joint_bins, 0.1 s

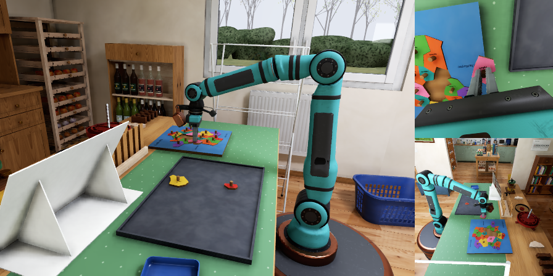R joints 13 -1 111 0 70 -18, 615 -128 82, 0 1 -100, -8 100 1, 10. Camera 349 1089 527, 16 -93 -33, -98 -18 4

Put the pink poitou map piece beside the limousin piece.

135 132 124 128 128 124 1
